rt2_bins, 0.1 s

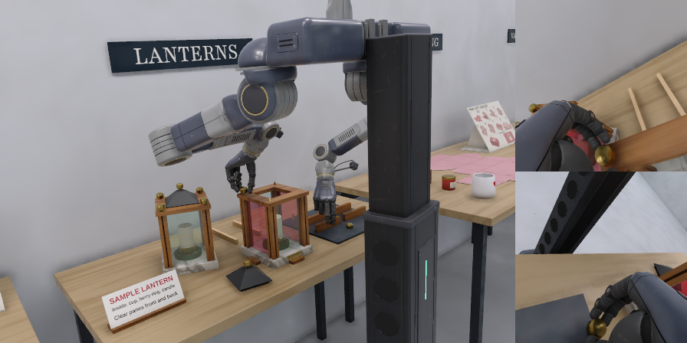R 268 -280 67, 0 0 -100, -54 84 0, 17, tips 15 30 124, 24 62 125, 6 62 125, -10 40 60, -21 40 54. L 418 -22 226, 0 0 -100, -100 -7 0, 30, tips 15 -25 125, 24 -70 126, 6 -69 125, -10 -40 67, -21 -39 60. Base. Camera -525 884 591, 68 -70 -23, -73 -68 -8

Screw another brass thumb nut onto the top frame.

0 134 134 143 128 128 140 249 128 128 128 128 128 128 128 128 128 128 128 128 128 128 128 128 128 128 128 128 128 176 128 128 128 128 128 128 128 128 128 128 128 128 128 128 128 128 128 128
